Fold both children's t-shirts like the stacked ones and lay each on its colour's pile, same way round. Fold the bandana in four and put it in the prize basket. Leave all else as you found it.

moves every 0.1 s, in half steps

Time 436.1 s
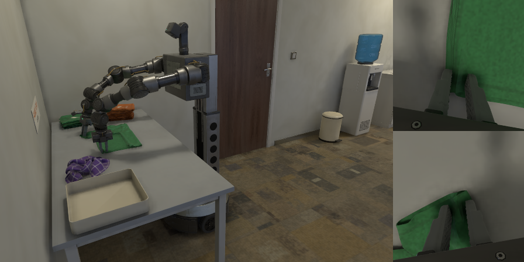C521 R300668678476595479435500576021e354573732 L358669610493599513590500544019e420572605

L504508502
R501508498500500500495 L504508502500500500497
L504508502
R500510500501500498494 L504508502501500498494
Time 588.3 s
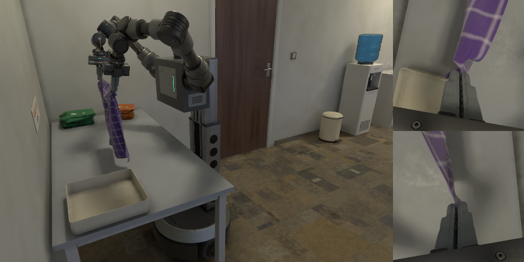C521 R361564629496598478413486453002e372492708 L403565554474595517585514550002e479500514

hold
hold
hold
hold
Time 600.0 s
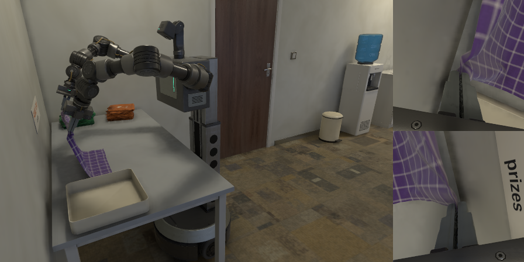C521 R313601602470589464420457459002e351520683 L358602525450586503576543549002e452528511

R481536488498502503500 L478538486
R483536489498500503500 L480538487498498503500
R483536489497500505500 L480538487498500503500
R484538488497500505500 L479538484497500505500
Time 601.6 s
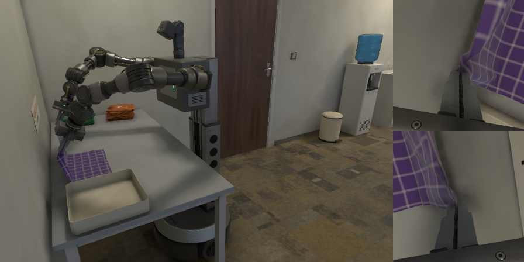C521 R304620596464585461422450462002e346537677 L346623517444583499572549548002e444544512

L497500498
R502500501
hold
hold
hold
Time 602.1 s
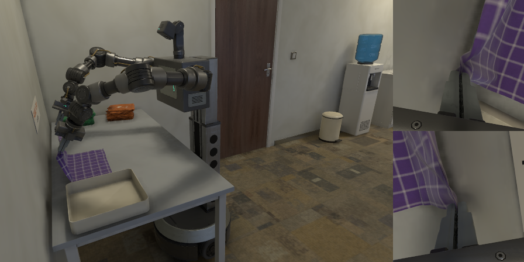C521 R304621596464585461422450462002e346537677 L346623517444583499572549548002e444544512

hold
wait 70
R516506505498502499500 L512506503497502501500
R531514510497504501500 L523512508496504502500
R541518514496506500500 L531516508493504503500
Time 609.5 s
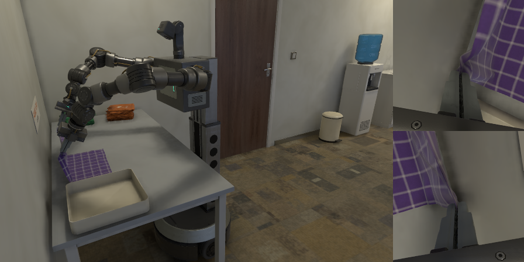C521 R306622597464585461421450464002e346537679 L348624518444583499573550547002e445544511

R541518514496506500500 L532514509493504503500e520498484
R541518514496504500500 L530516509494506501500e517496487
R540520516497504501500 L530516509496506502500e519498486
R538520515497504501500 L531520510
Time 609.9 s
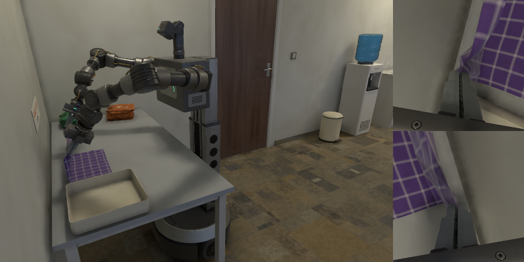C521 R315626600462584460420449468002e345539683 L354627520442581497573554542002e449544508

R539520513 L533520512
R539520513 L535522513499500502500
R538520515499500502500 L535520513
R537522516 L535520513
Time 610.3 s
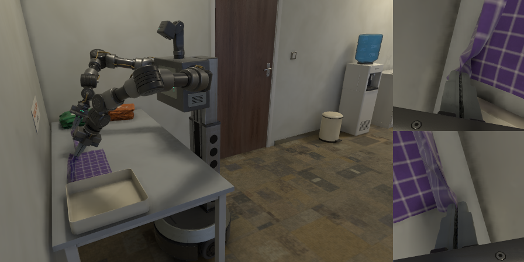C521 R322630602461583460420448469002e344540684 L360631522441581497573555541002e453545505

R537522516 L533520512
R538522515 L533522512
R536520514 L533522512499500502500
R536524514 L532524513
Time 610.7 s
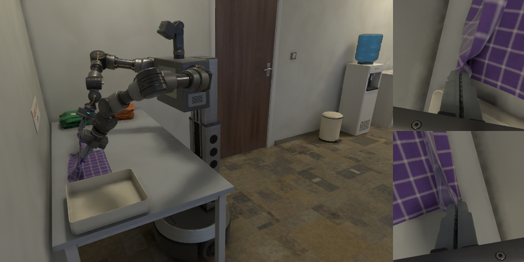C521 R330634606461583460421448469002e344543685 L368636524441580496572555541002e456548502

R532528513 L529526511
R532532513 L526528512e509512494
R529530511499500502500 L526530512e509514494
R530530512 L527530510
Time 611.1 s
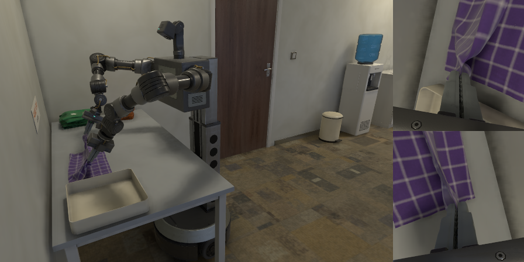C521 R336640608461583459421447469002e343546684 L372640526440580496572555541002e459550500

R530530512 L529530511e514528490
R530530512 L529530511e520538487
R530532512e497540505 L527530510
R525532509501500498500e497542505 L521532508501500498500
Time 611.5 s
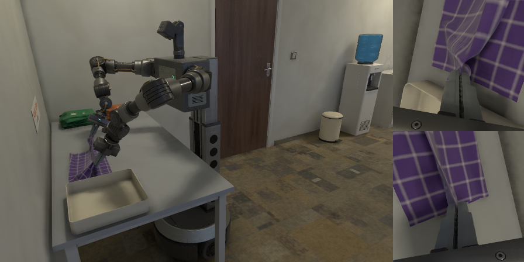C521 R342646610461582459421447469002e343552684 L378647528441580497572555541002e462557498

R520536510502500497500e498538503 L518534509
R516538508e500528496 L516536508502500497500
R516540508502500497500 L516536505
R517538506502500497500 L514534504502502497500
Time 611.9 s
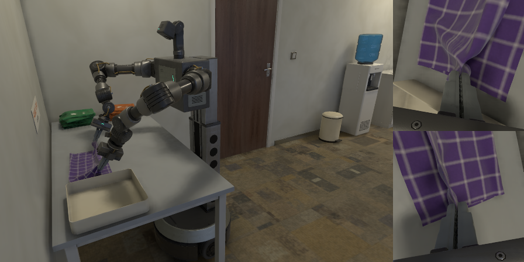C521 R345654612462584461420449468002e342558683 L381654530442582498573553542002e462561498

R517536506502500497500 L516536505
R516538508 L515534507502500497500
R515536507502498497500 L515532507502500497500
R510524506 L508520505
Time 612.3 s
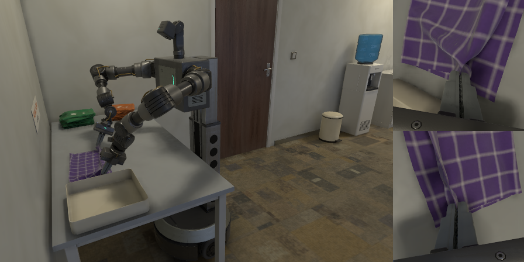C521 R349661613464585461419451467002e342564683 L384661531444583499575551542002e463566498

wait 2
L500500500
hold
R500502500 L502504501500500493500
R502508501498502499500 L503506502503500481500
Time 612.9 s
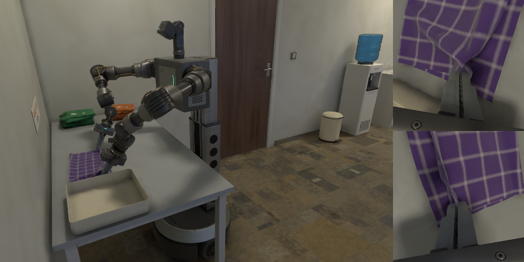C521 R349662613465585462419452467002e342565683 L384662531445584499576550542002e462566498

R503514502 L503510502505502470500
R503516502 L503512502504502464500
R503514502499502502500 L506510502504500467500
R503512502 L506508502504500472500
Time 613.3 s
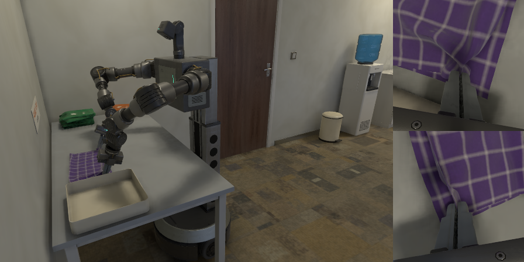C521 R349664613465585461418452468002e343567683 L385664531464593502585532542002e453563503

R503512502 L507510500504500474500
R503510502 L504510500504502474500e457492530
R502510504 L502508501503500481500e465494525
L499502502502500489500
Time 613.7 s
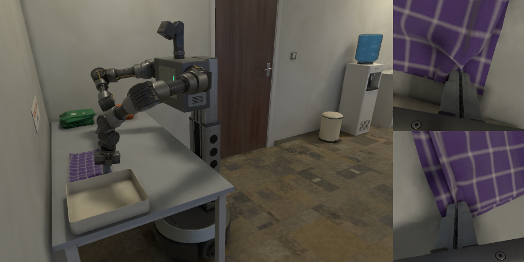C521 R350666614464585461419451469002e343570683 L386666531480598505589516543002e446561508

L502500501
hold
hold
hold
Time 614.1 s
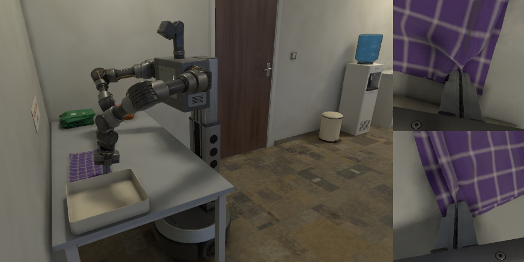C521 R350667614464585461419451469002e343570683 L386666531481598505589515543002e446561509

hold
hold
R500498500500498500511 L500500500500500500514
hold
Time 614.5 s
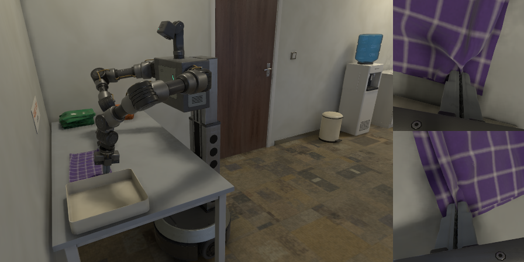C521 R350667614464585461419451468002e343570684 L386666531481598505589515543002e446561509

R502498501501498498500 L500502500500502500500
R502500501501500498517 L500500500500502500524
R502498501 L500498500
R505498503 L500494500
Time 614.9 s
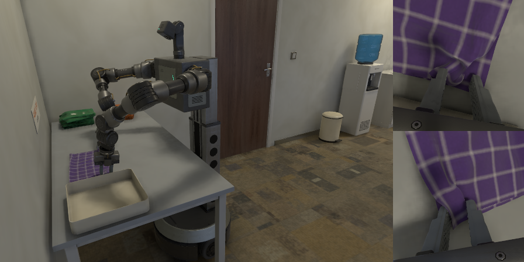C521 R350666614465585461418452468022e343569684 L386666531481598505589515542031e446561509

R505496503 L500494500
R504492505 L500492500
R509484508 L503480502
R516476512501498498500 L505466503502500501500
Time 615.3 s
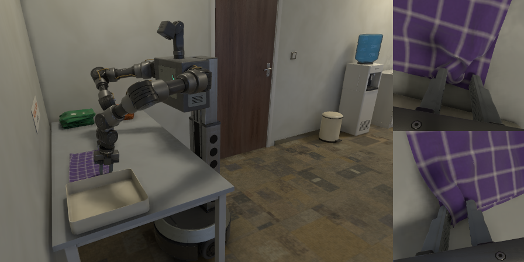C521 R351665615465585461418452468023e343568684 L386665531481598505589515542031e446560508

R521472516502498497500 L505458503503500502500
R523472517 L505456503503500502500
R521472516502500497500 L505458503503500502500
R519472515 L505460503
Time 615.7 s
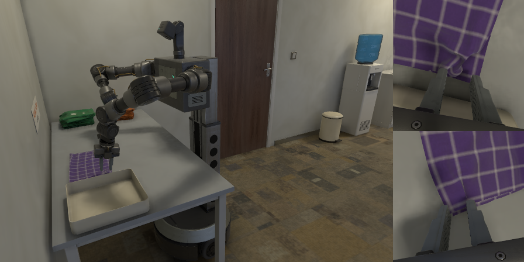C521 R356659618467586462418454467023e342563685 L387655532480598507589515543031e449555506

R512482510 L503474502
hold
hold
hold
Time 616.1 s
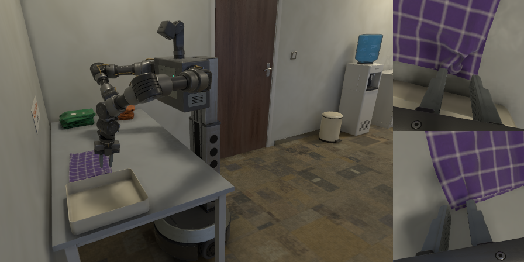C521 R357657620468587462418454466023e342561685 L388652532479598508589515543031e451553505

hold
hold
hold
L502500501
hold
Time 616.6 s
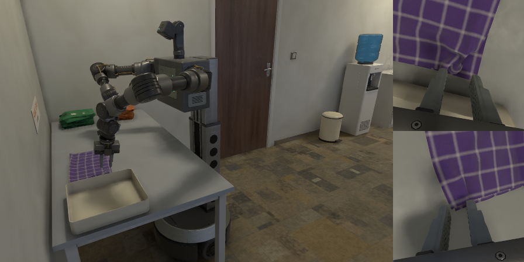C521 R357657619468587462417455466023e342561685 L388652532480598508589515543031e450553505

hold
hold
R488490497500514493517 L491490513499512502509
R475480491499526487500 L483482527495524504500e484478514
R465472487499534483500e501460487 L477476535493532507500e478474519
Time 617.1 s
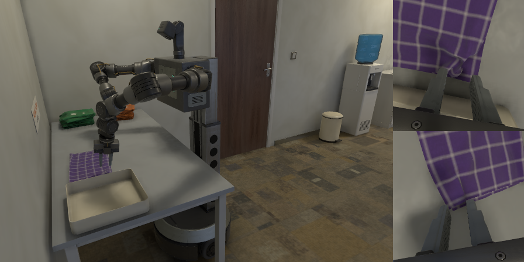C521 R356656619468588464415457471023e342559684 L387651534479597508591516538031e449551507

R464474489498534485500e501464487 L479478536491532506500
R464474489498536485500 L479478534491532506500
R464474489500536486500 L479480534492532505500
R464474489500536486500 L477478533492532505500
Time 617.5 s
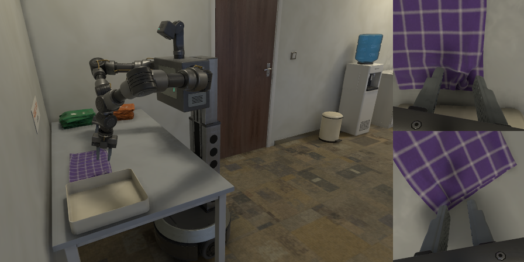C521 R348650617470591471405468496032e343553682 L382646541477597508596522514040e445547511

R465474487499534487500 L477478535491532506500
R467474488499534487500 L477478535491532506500
R466474490500536488500 L477478535491532506500
R466474490500536488500 L479476534491530506500
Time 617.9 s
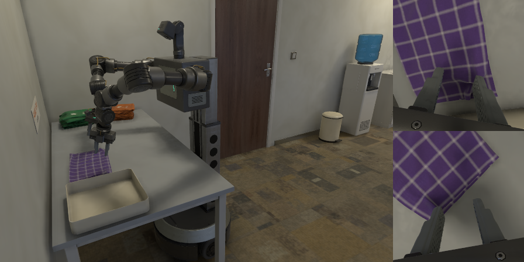C521 R341645615472593478405476519040e343549680 L378642548474596507596526491040e441543515

R465476487499536490500 L480480535490530505500
R469486482499534490500 L479490541490532505500
R473496478496534491500 L478500550487534506500e463490543
R476506478496532491500 L480506554485534505500e464488546
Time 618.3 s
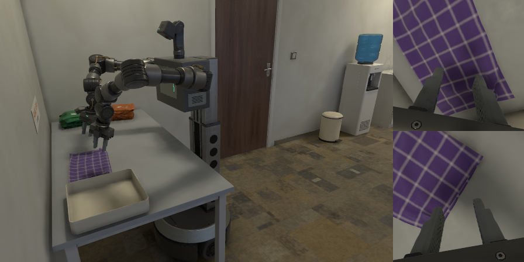C521 R335642611474595483410483541040e344548676 L374640556472596506591528469040e436541521

R475506477496532491500 L482508555485534505500
R476506475496532491500 L482508555485534505500
R477506476498532492500 L481508552485534505500
R477506476497534493500 L481508552485534505500
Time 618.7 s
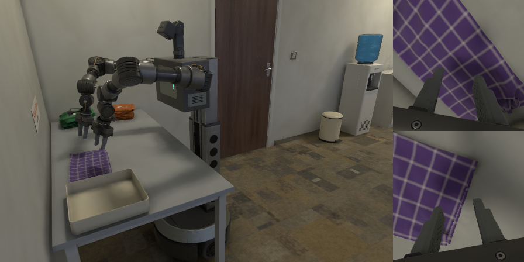C521 R330644607477596486421490561040e345551671 L370641567470595503580527446040e428540531

R477504476497534493500 L481508552483534504500
R477504476497534493500 L482508555483534504500
R475506477498532492500 L481508556483534504500
R475506477499532494500 L480508554483534504500
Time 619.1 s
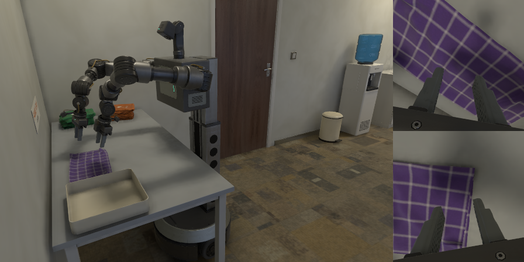C521 R325645602480597490437495577040e346553664 L366643578468595500564521426040e422540542

R477506476499532494500 L481508552485534502500e474516548
R478504474499534494500 L481508552485534502500e477524544
R476504475499534494500 L480508554483534504500e478530543
R476506475499534494500 L480508554482534503500e479530544
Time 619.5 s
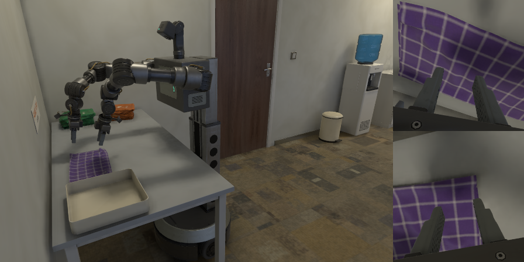C521 R321646598482598493453498588040e349556656 L363645587466594497547514413040e417544551

R476506478499534494500 L482508555482534503500e480530546
R476506478499532494500 L482508555483532501500e482532548
R476504478500530496500 L482506550485530502500e483526549
R485502483499520497500 L487504535490520501500e490520531
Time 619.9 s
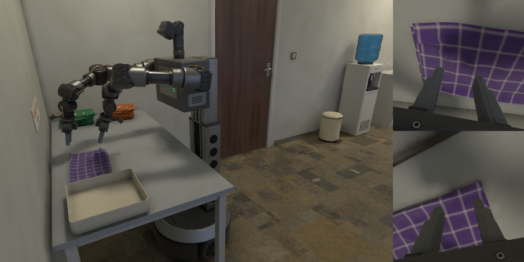C521 R316647593485599496474500597040e354560646 L359646598464593494526504403040e414550560

R495500492500510500500 Le497504512
hold
L503500499500500500500
hold
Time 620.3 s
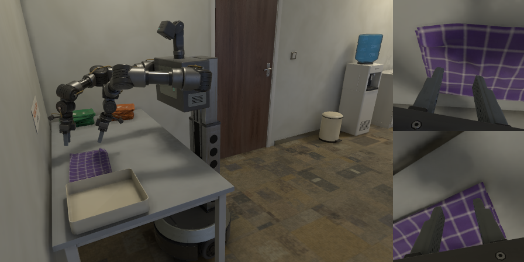C521 R315647592485599497481500598040e356561643 L358647600463593493520501402040e413550562

B500500505
R500500500 B500500519
R501500498 B500500538
R503500495 B500500553
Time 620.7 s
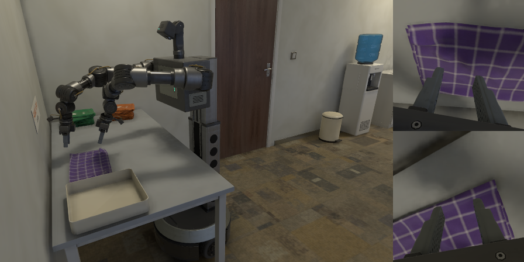C521 R317647584485599496476500597040e356561637 L360647594464593491525500403040e418550559

R505500493 L502498494 B500500559
R504498495 B500500557
B500500544
R499498504 B500500526
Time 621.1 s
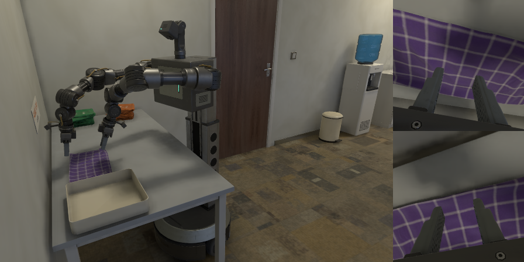C521 R329647559486599495462500593040e360561616 L370647576465593486538501408040e433550549

R496500507
R494500506 L497500506
hold
R500500500
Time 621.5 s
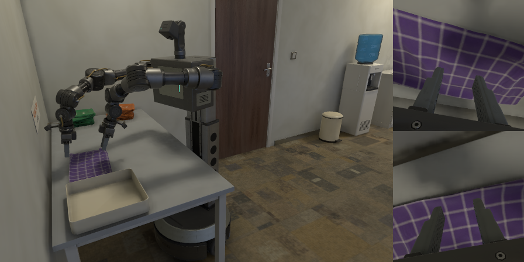C521 R331647555486599494460500591040e360561614 L371647573466593485541501409040e434550548

hold
hold
hold
hold
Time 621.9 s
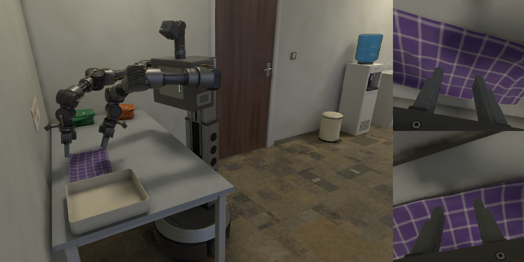C521 R331647555486599494460500592040e359561615 L371647573466593485541501409040e434550548

R503528503 L499530501e497540497
R507558504 L500560503e496564499
R508578506 L500580503
R507574504 L499574501e500576503
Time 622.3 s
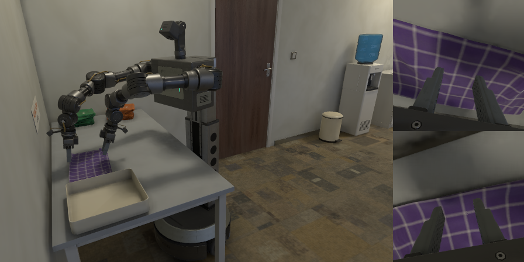C521 R332656556486599494460500591040e360567614 L371656574466593485541501409040e433560548

R506554506 L500554503e503564500
R504534501 L503534503
R501518499 L501518499499500501500
R501518501 L501518499
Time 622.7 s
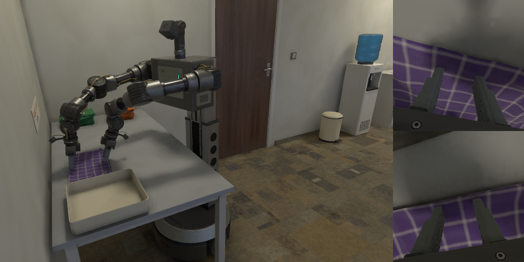C521 R333664556486599494460500592040e362572614 L371664574466593485541501409040e434569548

R500518500500498500500 L500518500
R500518500 L499516501
hold
hold
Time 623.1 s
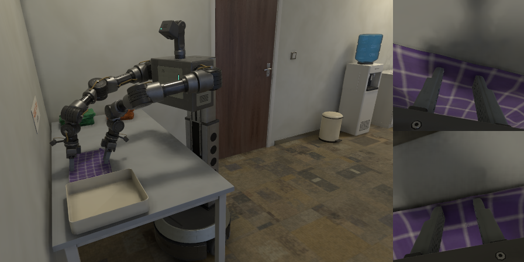C521 R333668556486599494459500591040e363575613 L371667574466593485541500409040e434571549

R500500500 L500500500
hold
hold
hold
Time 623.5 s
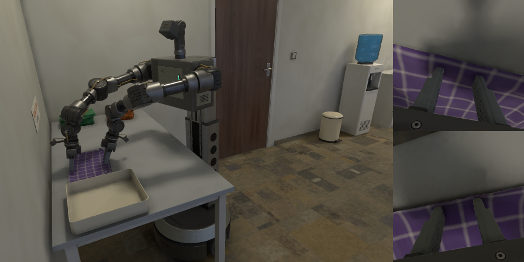C521 R333668556486599494459500591040e363575613 L371667574466593485541500409040e434571549

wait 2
R500502500 L500502500
R500504500
R500506500 L500504500
R499506499 L500504500
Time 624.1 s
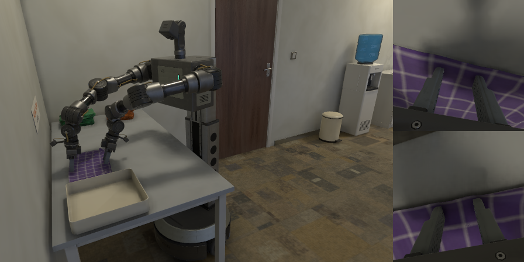C521 R333668556486599494459500591040e363575613 L371668574466593485541500409040e434571549

R499506499 L500504500
R499506499 L499504499
R500508500 L499504499
R500508500500500500496 L499504499500500500496
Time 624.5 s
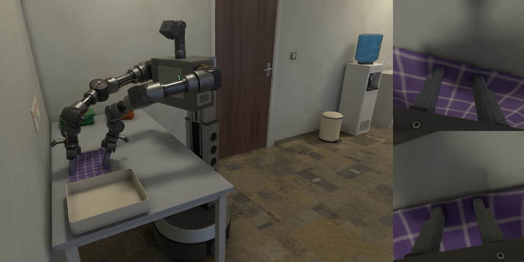C521 R333669556486599494459500591040e364576612 L371668574466593485541500409040e434572549

hold
L499506499
R499506501
L499506499
hold
R500508500
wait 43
R499508501500500500496 L497506497500500500496
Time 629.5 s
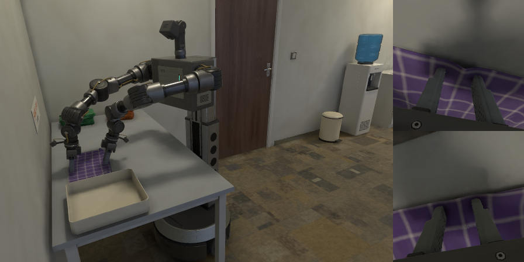C521 R333669556486599494459500591036e364576612 L371668574465593485541500409036e434572549

hold
hold
R500508500500500500497 L499506499500500497497
hold
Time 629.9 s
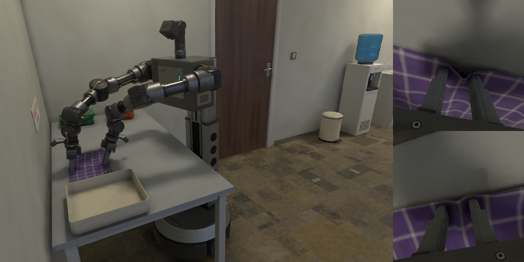C521 R333669556486599493459500591029e363576613 L371668574465593485541500409029e434572550

hold
R500508500500500500497 L499508499500500500497
hold
R500508500501500499497 L501506499500500500497
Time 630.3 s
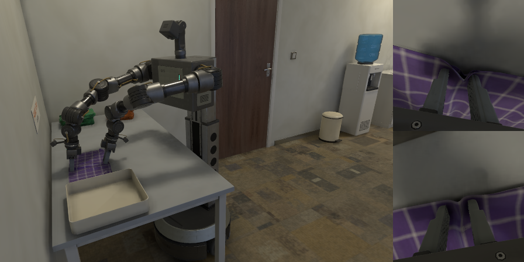C521 R333669556485599493459500591027e363576613 L371668574466593485541500409027e434572550

hold
R499508501500500500495 L500506497500500500496
R499508501500500500500 L500508497
L499508499500500500497
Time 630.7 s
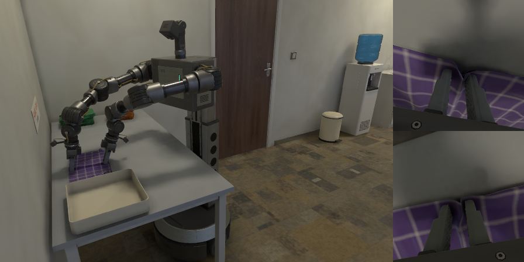C521 R333669556485599493459500591019e363576613 L371668574465593485541500409020e434572549

L500506497
R500508500500500500496 L500506497500500497497
hold
R497508500500500500495 L499508499499500499496
